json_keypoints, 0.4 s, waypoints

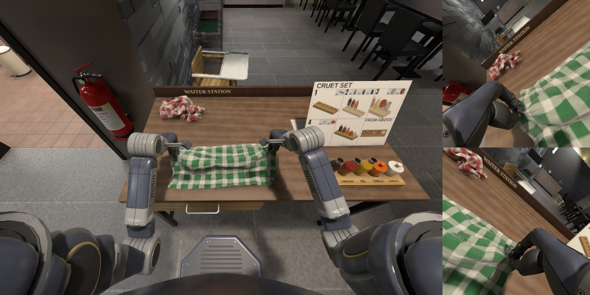R 488 -213 902, 0 0 -100, 100 3 0, 0, tips 14 37 125, 24 47 125, 7 51 126, -10 43 56, -22 42 51. L 471 191 901, 0 0 -100, -100 -3 0, 0, tips 14 -38 124, 23 -48 125, 6 -49 125, -10 -43 56, -22 -42 51. Base. Head 0 54. Camera 105 0 1451, 58 0 -81, 0 -100 0
{"right": {"points": [487.7, -212.9, 1021.9, 477.9, -213.2, 901.9, 497.9, -212.6, 901.9], "thumb": [14.3, 36.6, 125.3], "index": [23.8, 47.3, 124.8], "middle": [6.6, 51.2, 125.9], "ring": [-10.1, 42.5, 56.1], "little": [-21.8, 41.7, 51.2]}, "left": {"points": [471.5, 190.4, 1021.0, 461.3, 190.5, 901.0, 481.3, 191.0, 901.0], "thumb": [13.5, -37.5, 124.2], "index": [23.3, -48.5, 125.1], "middle": [6.0, -48.7, 124.6], "ring": [-10.4, -42.7, 56.0], "little": [-21.8, -41.5, 50.9]}, "base": [0.0, 0.0, 0.000], "head": [0.000, 0.949]}

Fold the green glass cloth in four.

{"right": {"points": [491.7, -214.0, 1063.3, 480.8, -214.3, 943.3, 500.8, -214.0, 943.2], "thumb": [19.9, 75.6, 105.4], "index": [17.4, 30.2, 116.4], "middle": [4.3, 33.5, 115.1], "ring": [-10.3, 42.8, 55.7], "little": [-21.2, 41.0, 51.5]}, "left": {"points": [481.1, 191.3, 1062.5, 470.8, 191.7, 942.5, 490.8, 191.9, 942.5], "thumb": [19.5, -72.3, 107.0], "index": [18.5, -32.9, 117.4], "middle": [4.3, -32.8, 115.2], "ring": [-10.7, -43.0, 55.8], "little": [-21.3, -41.5, 50.8]}, "base": [0.1, 0.0, 0.000]}
